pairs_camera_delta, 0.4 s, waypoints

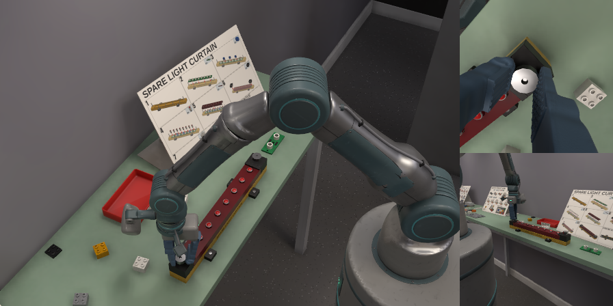R -132 255 1442, 0 69 72, -100 2 -2, 24. Base. Camera 1276, 0 -70 -71

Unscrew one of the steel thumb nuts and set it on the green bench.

position x=+6 y=+7 z=-8 rotation rx=-0.8 ry=-36.9 rz=-38.9 grip=-24 | base forward=+1 left=+0 turn_left=+0.0
